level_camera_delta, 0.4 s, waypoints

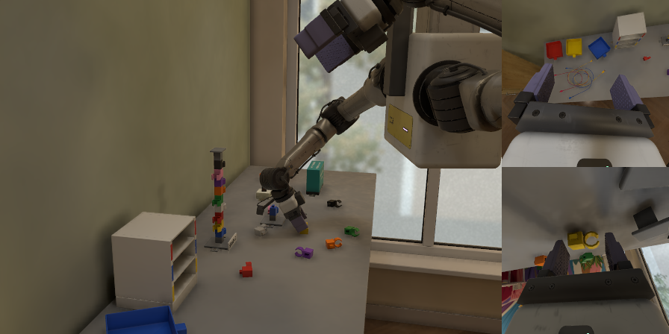R 161 609 1626, 51 86 6, 3 -9 100, 60. L 102 36 829, -76 63 17, 41 26 87, 94. Base. Camera 643, 0 25 97, 100 0 0

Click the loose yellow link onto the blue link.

R499509500500500500488 L500500500 B500500500
